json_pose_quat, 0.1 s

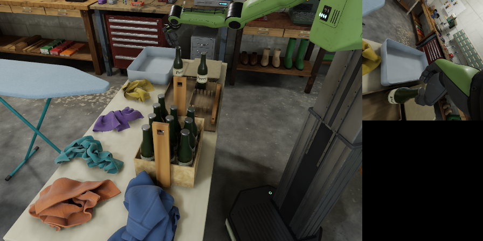R 439 -696 264, -31 -12 -94, 33 -94 1, 42, tips 15 18 124, 23 75 126, 6 75 125, -10 40 66. Base. Camera 715 622 773, -19 -77 -61, -97 23 1
{"arm": {"position": [0.439, -0.696, 0.264], "rotation": [0.032, 0.972, 0.164, -0.167], "gripper": 0.042, "thumb": [0.015, 0.018, 0.124], "index": [0.023, 0.075, 0.126], "middle": [0.006, 0.075, 0.125], "ring": [-0.010, 0.040, 0.066]}, "base": [0.000, 0.000, 0.000]}

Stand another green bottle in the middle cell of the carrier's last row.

{"arm": {"position": [0.423, -0.707, 0.264], "rotation": [0.024, 0.975, 0.135, -0.173], "index": [0.023, 0.075, 0.125], "middle": [0.007, 0.075, 0.125]}}
